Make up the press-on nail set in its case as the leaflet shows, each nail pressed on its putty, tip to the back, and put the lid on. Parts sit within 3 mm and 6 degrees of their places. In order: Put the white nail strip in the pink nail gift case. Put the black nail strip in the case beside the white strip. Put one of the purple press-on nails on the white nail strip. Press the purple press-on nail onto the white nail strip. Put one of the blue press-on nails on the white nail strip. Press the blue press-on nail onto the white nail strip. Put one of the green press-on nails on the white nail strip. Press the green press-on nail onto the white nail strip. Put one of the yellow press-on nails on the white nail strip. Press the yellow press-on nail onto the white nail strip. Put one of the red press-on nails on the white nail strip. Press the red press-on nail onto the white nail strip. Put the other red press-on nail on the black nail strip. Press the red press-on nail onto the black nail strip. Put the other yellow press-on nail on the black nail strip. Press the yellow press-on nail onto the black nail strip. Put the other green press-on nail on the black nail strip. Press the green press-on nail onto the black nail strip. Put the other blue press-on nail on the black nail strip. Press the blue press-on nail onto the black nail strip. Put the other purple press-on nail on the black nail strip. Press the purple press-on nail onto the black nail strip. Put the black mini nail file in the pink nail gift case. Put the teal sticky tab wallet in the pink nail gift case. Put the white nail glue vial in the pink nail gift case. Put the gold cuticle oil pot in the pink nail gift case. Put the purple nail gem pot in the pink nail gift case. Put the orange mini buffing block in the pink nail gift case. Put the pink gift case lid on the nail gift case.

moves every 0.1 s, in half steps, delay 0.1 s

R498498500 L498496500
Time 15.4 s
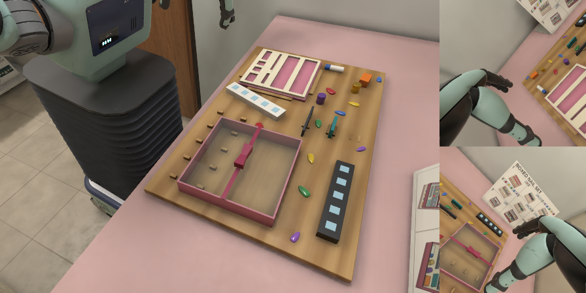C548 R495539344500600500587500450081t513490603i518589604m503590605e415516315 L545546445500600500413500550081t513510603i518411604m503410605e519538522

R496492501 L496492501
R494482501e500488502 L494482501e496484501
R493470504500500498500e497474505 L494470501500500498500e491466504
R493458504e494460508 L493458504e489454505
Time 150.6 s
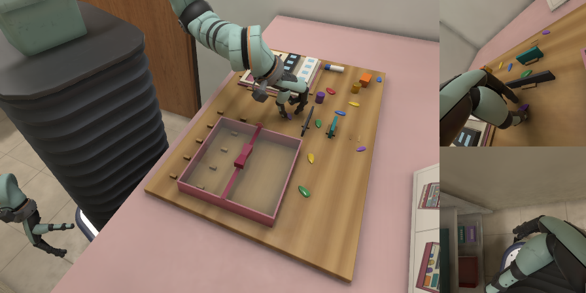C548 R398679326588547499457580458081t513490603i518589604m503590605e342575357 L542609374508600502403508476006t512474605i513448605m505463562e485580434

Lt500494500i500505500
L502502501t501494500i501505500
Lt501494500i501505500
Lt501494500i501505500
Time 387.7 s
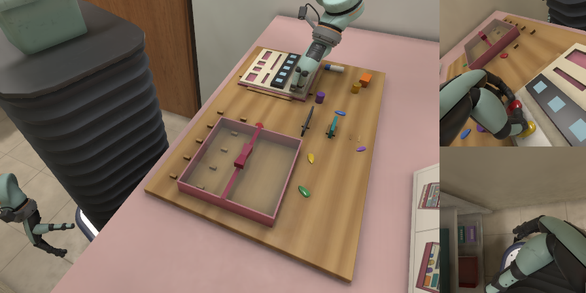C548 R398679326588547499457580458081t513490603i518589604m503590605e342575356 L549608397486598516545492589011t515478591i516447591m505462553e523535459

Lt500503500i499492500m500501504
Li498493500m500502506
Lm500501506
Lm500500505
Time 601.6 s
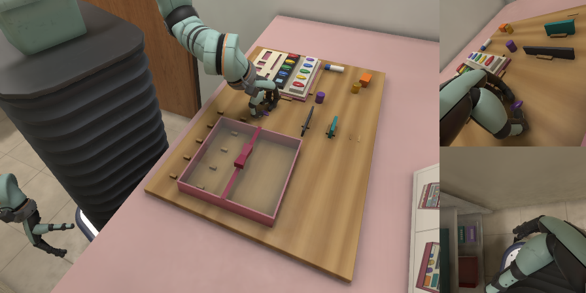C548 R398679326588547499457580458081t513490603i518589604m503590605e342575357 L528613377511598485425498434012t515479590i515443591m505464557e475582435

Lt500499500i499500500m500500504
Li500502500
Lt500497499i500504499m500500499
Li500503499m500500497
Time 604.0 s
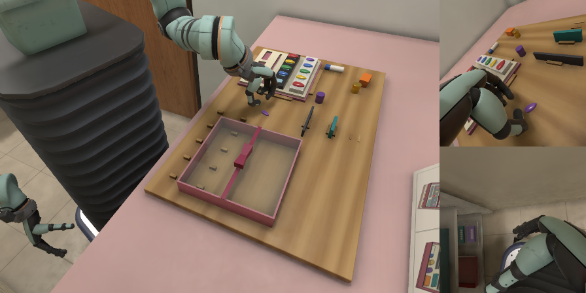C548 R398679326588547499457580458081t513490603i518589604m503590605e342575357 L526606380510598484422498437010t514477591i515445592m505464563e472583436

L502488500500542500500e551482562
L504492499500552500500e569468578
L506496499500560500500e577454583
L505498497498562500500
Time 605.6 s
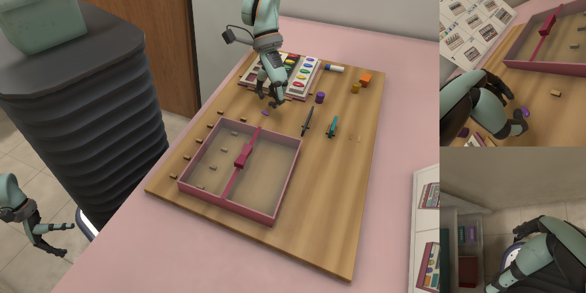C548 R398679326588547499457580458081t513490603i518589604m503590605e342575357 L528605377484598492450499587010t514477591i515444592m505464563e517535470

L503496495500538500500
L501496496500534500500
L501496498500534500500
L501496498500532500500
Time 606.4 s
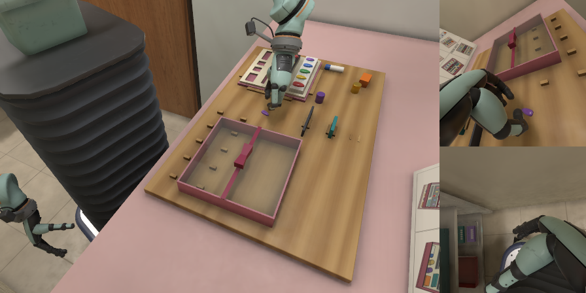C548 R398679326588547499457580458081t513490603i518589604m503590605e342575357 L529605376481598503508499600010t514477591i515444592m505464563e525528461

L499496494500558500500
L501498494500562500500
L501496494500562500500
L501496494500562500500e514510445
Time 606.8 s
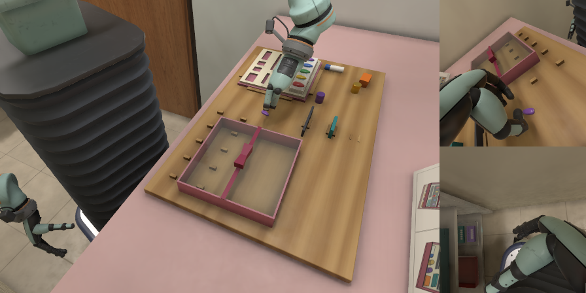C548 R398679326588547499457580458081t513490603i518589604m503590605e342575357 L529605376484598510552500586010t514477591i515444592m505464563e526533453

L501498496500556500500
L499500496502548500500
L498504499502536500500
L498506499502526500500
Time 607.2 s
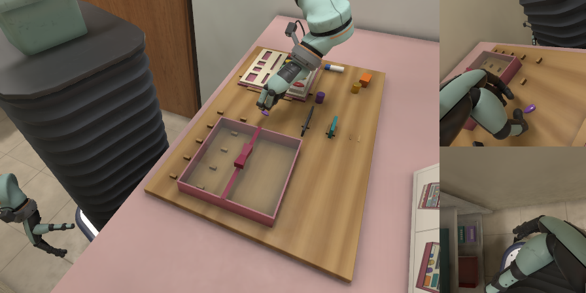C548 R398679326588547499457580458081t513490603i518589604m503590605e342575357 L530606375488598514575500566010t514477591i515444592m505464563e528535443

L498504499
hold
L498496500500500500500
hold
L499498502
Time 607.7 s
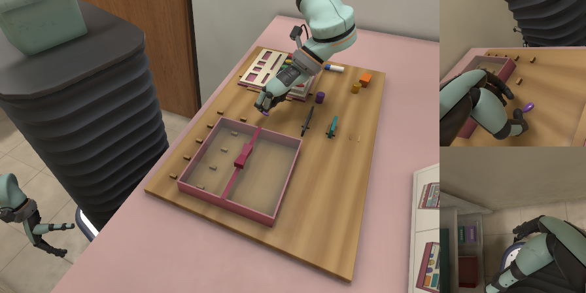C548 R398679326588547499457580458081t513490603i518589604m503590605e342575357 L529607375489598515579500561010t514477591i515444592m505464563e528536441

L494506508
L488512511501498498500
L487516513501496498500
L488518511
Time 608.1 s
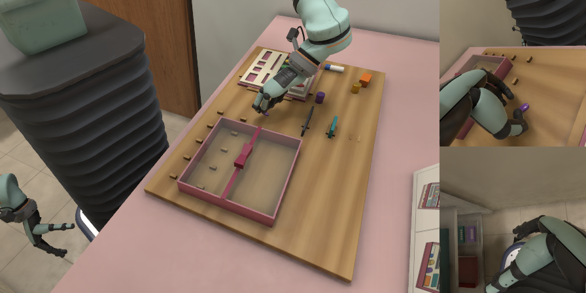C548 R398679326588547499457580458081t513490603i518589604m503590605e342575357 L528610377489598516578498562010t514477591i515444592m505464563e527537443

L493518506
L497516503
L498510500
L498506500
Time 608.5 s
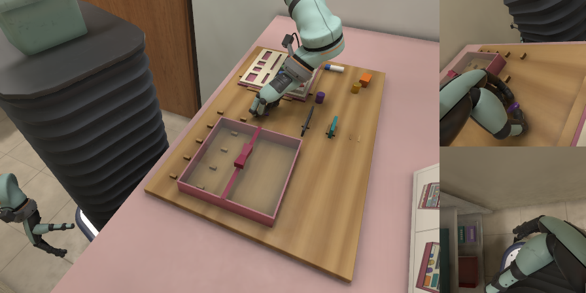C548 R398679326588547499457580458081t513490603i518589604m503590605e342575357 L527613378489598516578499563010t515477590i515445591m505464563e526539443

hold
Lt500499500
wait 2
Lt500495501i500504501
hold
Li500504501
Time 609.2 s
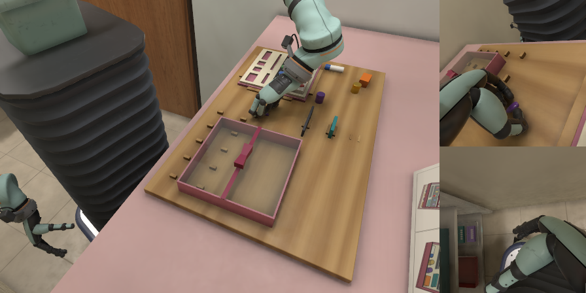C548 R398679326588547499457580458081t513490603i518589604m503590605e342575357 L527614378489598516578499563005t515473590i515447591m505464563e526539443

Lt500498500i501504500
Li501505500
Lt500499500
Lt500498501i500504501
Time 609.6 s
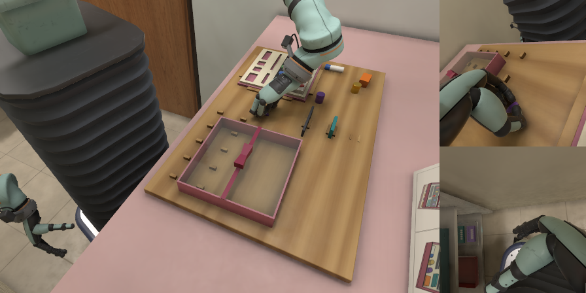C548 R398679326588547499457580458081t513490603i518589604m503590605e342575357 L527614378489598516578499563001t515472590i516452591m505464563e526539443

Lt500501500i500501500
Lt500498498i500503498m500500498
Lt501495497i501505497m500500497
hold
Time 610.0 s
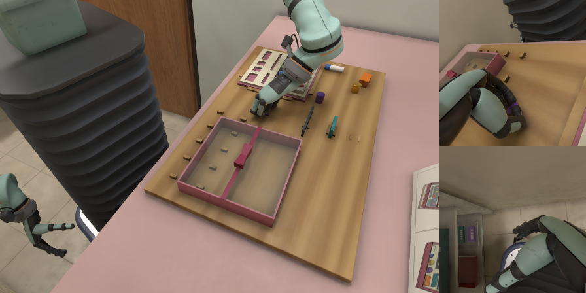C548 R398679326588547499457580458081t513490603i518589604m503590605e342575357 L527614378489598516578498563001t515472590i516452591m506464561e526539443

Lt501493498i501506498m500500497
Lm500500497
hold
Li501506497m500500497
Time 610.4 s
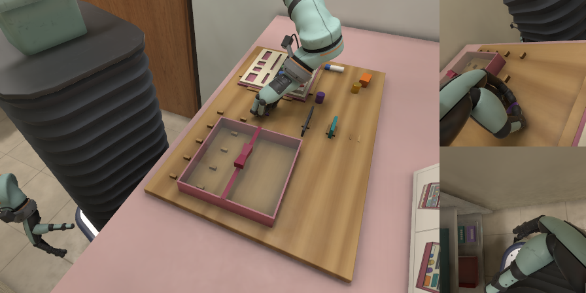C548 R398679326588547499457580458081t513490603i518589604m503590605e342575357 L527614378489598516578499563001t515472590i516452591m506464557e526539443

hold
hold
Lm500500498
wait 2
L500500502500496500500m500499499
L501500504500492500500
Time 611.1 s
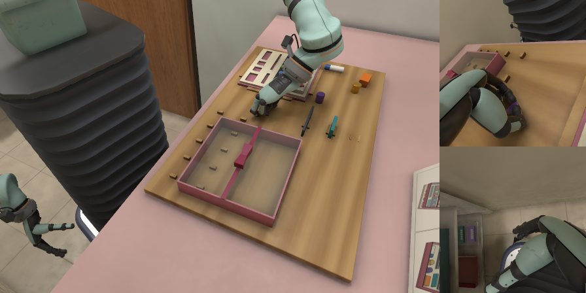C548 R398679326588547499457580458081t513490603i518589604m503590605e342575357 L527614378489598515577499564001t515472590i516452591m506463554e526539443

L499500506500490500500
L500500508500488500500
L502500508500486500500
L502500508500486500500
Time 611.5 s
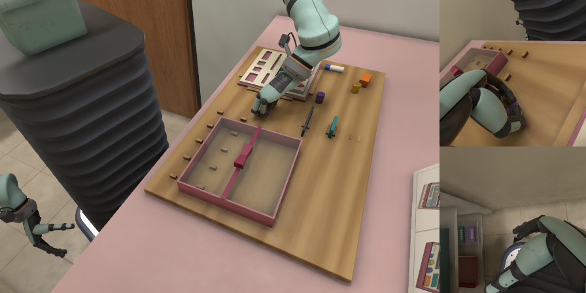C548 R398679326588547499457580458081t513490603i518589604m503590605e342575357 L527614379488598514571499570001t515472590i516452591m506463553e526539446

L500500510500484500500
L500500510500484500500
L502500508500484500500
L502500508500484500500
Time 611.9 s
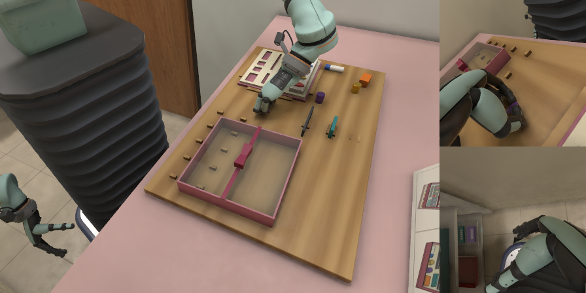C548 R398679326588547499457580458081t513490603i518589604m503590605e342575357 L527614380486598513563499578001t515471590i516452591m506463553e525538450

L500500508500484500500
L500500508500484500500
L502500508500484500500
L502500508500484500500
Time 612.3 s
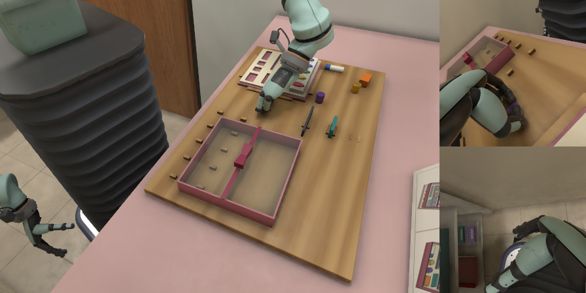C548 R398679326588547499457580458081t513490603i518589604m503590605e342575357 L528614382485598511552499586001t515471590i516452591m506463553e524537454

L500500508500484500500
L500500508500486500500
L499500506500490500500
L501500506500492500500
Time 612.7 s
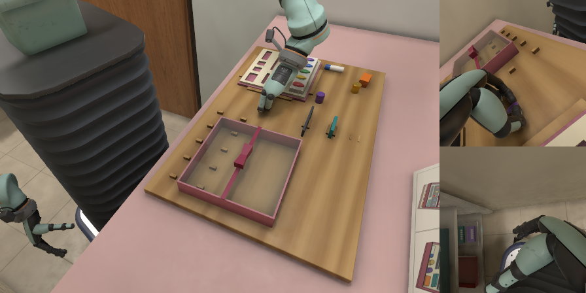C548 R398679326588547499457580458081t513490603i518589604m503590605e342575357 L528614383484598509544499590001t515471590i516452591m506463553e523536457

L501498504
hold
L498496500
L498494500
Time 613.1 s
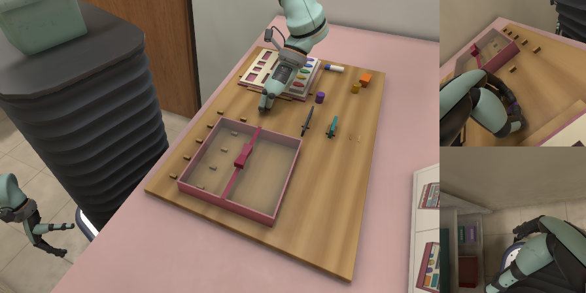C548 R398679326588547499457580458081t513490603i518589604m503590605e342575357 L528613383484598509542499591001t515472590i516452591m506463553e523536458

L500492500t500495497m500499499
Lt500497498i501503498
L498494499t500498499i500503499m500500501
hold
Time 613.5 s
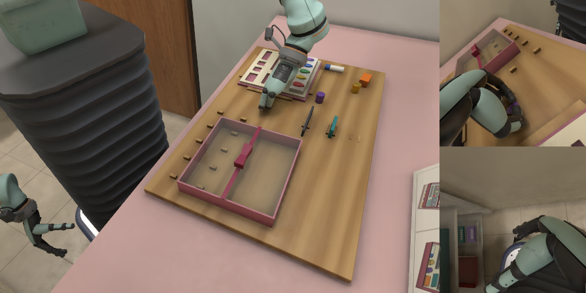C548 R398679326588547499457580458081t513490603i518589604m503590605e342575357 L528613383484598509542499591002t515472590i516453591m506462553e523535458

Lm500501502
Lt500496499
hold
hold
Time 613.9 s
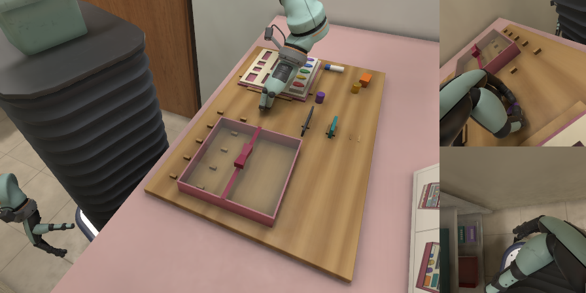C548 R398679326588547499457580458081t513490603i518589604m503590605e342575357 L528613383484598509542499591001t515472591i515452592m506463555e523535458

hold
hold
L498496500
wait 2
L498496500
L499496502
L501494504
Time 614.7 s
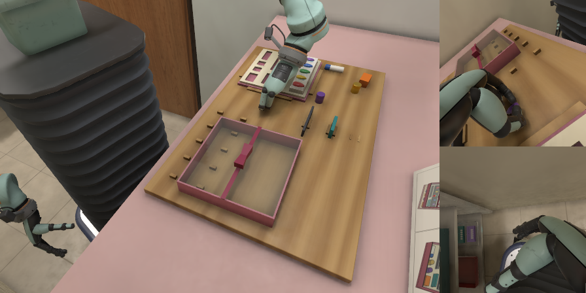C548 R398679326588547499457580458081t513490603i518589604m503590605e342575357 L528612383484598509542499591001t515472591i515452592m506463555e523535458

L501492504
L501490506
L501490506502502500500
L501488506
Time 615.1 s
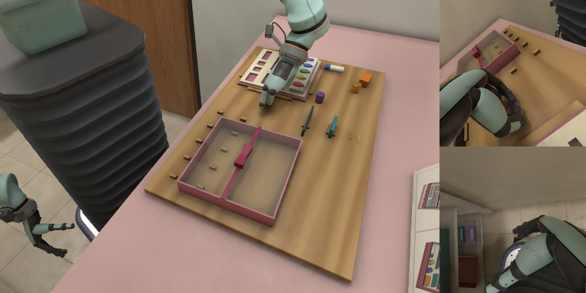C548 R398679326588547499457580458081t513490603i518589604m503590605e342575357 L529611384484598509542499591001t515472591i515452592m506463555e523534459

L501488504
L499488502
L499486502e503486503
L501486504
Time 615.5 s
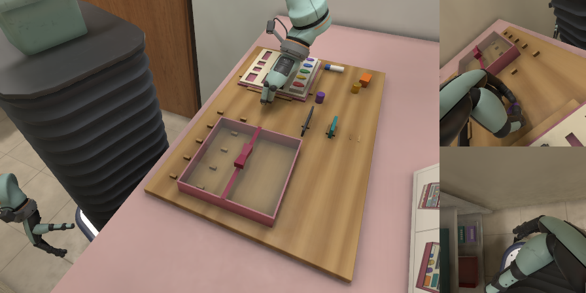C548 R398679326588547499457580458081t513490603i518589604m503590605e342575357 L529609385484598510543498590001t515472591i515452592m506463555e524532460

L501488504
L501490506
L502490508
L502490508
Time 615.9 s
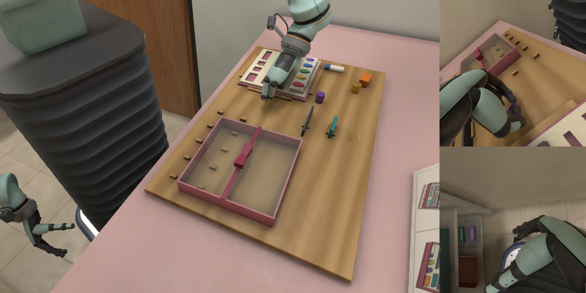C548 R398679326588547499457580458081t513490603i518589604m503590605e342575357 L530607387484598510543498590001t515472591i515452592m506463555e524530461

L504492507
L504494509502502500500
L502496510
L502496510
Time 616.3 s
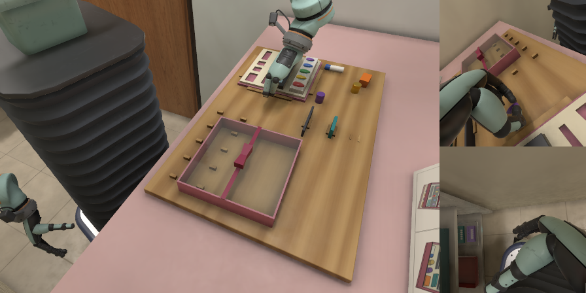C548 R398679326588547499457580458081t513490603i518589604m503590605e342575357 L531606389484598511544497590001t515472591i515452592m506463555e524529462

L502496510
L502496510502500500500
L504498509
L504498509
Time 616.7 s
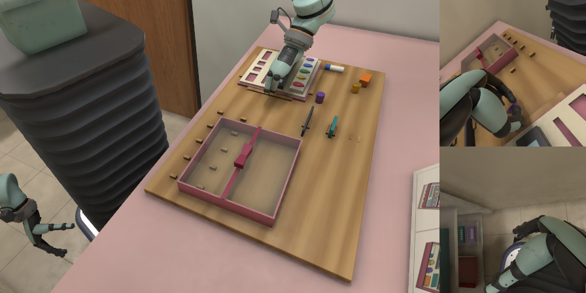C548 R398679326588547499457580458081t513490603i518589604m503590605e342575357 L531606391484598511544497590001t515472591i515452592m506463555e524528463

L502496510
L502496510501500498500
L502498508
L502498508502502500500
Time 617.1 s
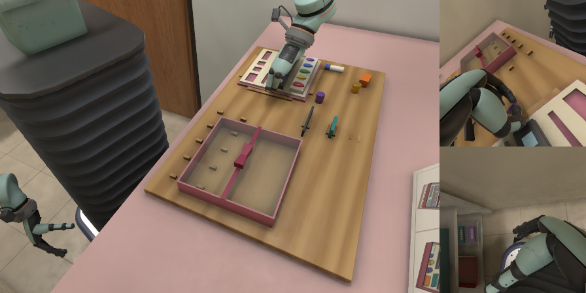C548 R398679326588547499457580458081t513490603i518589604m503590605e342575357 L532606393485598512544496590001t515472591i515452592m506463555e523528464

L504496509
L504496509
L502498510
L502498510502500500500
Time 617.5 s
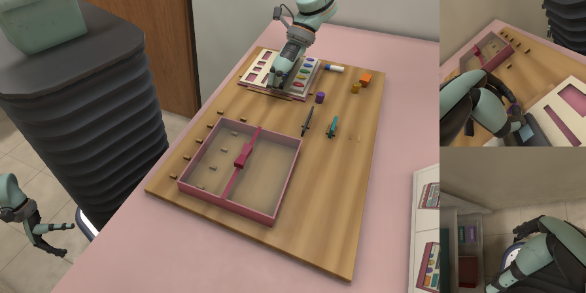C548 R398679326588547499457580458081t513490603i518589604m503590605e342575357 L534606396485598513545495589001t515472591i515452592m506463555e523527465

L504496509
L504496507501500498500
L502496508
L502496510502502500500
